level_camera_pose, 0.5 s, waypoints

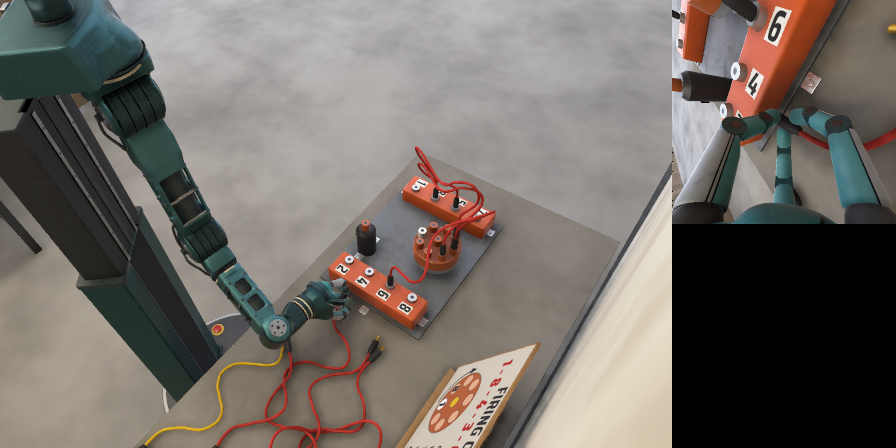R -72 1135 699, 47 72 51, -49 69 -53, 15, tips 0 -14 154, 14 8 151, -15 8 152. Base. Camera 1180, -6 77 64, 100 8 0
R482784425547572551451569447015t500500500i500500500m500500500 B500500500

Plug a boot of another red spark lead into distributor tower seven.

R478767422552562558456578457000i489495495m511494494 B500500499
